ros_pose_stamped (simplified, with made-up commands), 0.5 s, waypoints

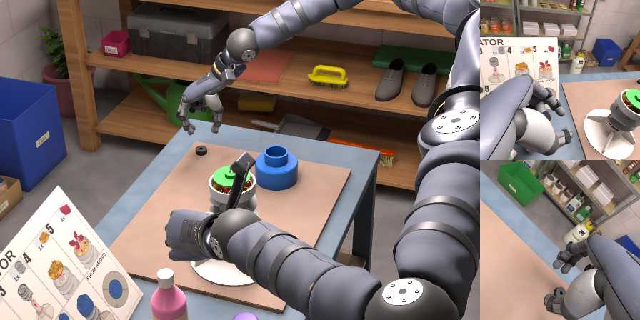R 674 -267 120, -4 1 -100, 98 21 -3, 38, tips 15 20 124, 23 73 125, 6 73 125, -10 40 66, -22 39 60. L 442 245 260, 3 -71 -71, -100 -5 0, 8, tips 15 -30 124, 16 -64 125, 6 -43 74, -10 -40 66, -22 -39 59. Base. Camera 17 1151 1040, 31 -78 -54, -94 -35 -4
right_pose: {position: {x: 0.6738, y: -0.2670, z: 0.1200}, orientation: {x: -0.630, y: -0.777, z: 0.008, w: 0.017}}
right_gripper: {position: 0.0383}
right_thumb: {thumb_x: 0.0152, thumb_y: 0.0198, thumb_z: 0.1241}
right_index: {index_x: 0.0233, index_y: 0.0730, index_z: 0.1250}
right_middle: {middle_x: 0.0063, middle_y: 0.0732, middle_z: 0.1252}
right_ring: {ring_x: -0.0100, ring_y: 0.0403, ring_z: 0.0659}
right_little: {little_x: -0.0216, little_y: 0.0390, little_z: 0.0597}
left_pose: {position: {x: 0.4422, y: 0.2454, z: 0.2604}, orientation: {x: 0.671, y: -0.635, z: 0.277, w: 0.265}}
left_gripper: {position: 0.0083}
left_thumb: {thumb_x: 0.0151, thumb_y: -0.0300, thumb_z: 0.1241}
left_index: {index_x: 0.0156, index_y: -0.0636, index_z: 0.1254}
left_middle: {middle_x: 0.0064, middle_y: -0.0430, middle_z: 0.0738}
left_ring: {ring_x: -0.0097, ring_y: -0.0402, ring_z: 0.0658}
left_little: {little_x: -0.0215, little_y: -0.0393, little_z: 0.0594}
base: {forward: 0.0000, left: 0.0000, turn_left: 0.000}

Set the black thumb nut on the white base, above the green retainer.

right_pose: {position: {x: 0.7079, y: -0.3254, z: 0.0595}, orientation: {x: -0.724, y: -0.690, z: 0.002, w: 0.001}}
right_thumb: {thumb_x: 0.0153, thumb_y: 0.0198, thumb_z: 0.1241}
right_index: {index_x: 0.0233, index_y: 0.0731, index_z: 0.1250}
right_middle: {middle_x: 0.0063, middle_y: 0.0728, middle_z: 0.1253}
right_ring: {ring_x: -0.0101, ring_y: 0.0401, ring_z: 0.0659}
right_little: {little_x: -0.0214, little_y: 0.0391, little_z: 0.0597}
left_pose: {position: {x: 0.4423, y: 0.2453, z: 0.2605}, orientation: {x: 0.670, y: -0.635, z: 0.277, w: 0.266}}
left_gripper: {position: 0.0086}
left_thumb: {thumb_x: 0.0151, thumb_y: -0.0301, thumb_z: 0.1241}
left_index: {index_x: 0.0151, index_y: -0.0642, index_z: 0.1253}
left_middle: {middle_x: 0.0063, middle_y: -0.0431, middle_z: 0.0740}
left_ring: {ring_x: -0.0098, ring_y: -0.0400, ring_z: 0.0654}
left_little: {little_x: -0.0212, little_y: -0.0393, little_z: 0.0588}
base: {forward: 0.0001, left: 0.0000, turn_left: 0.000}
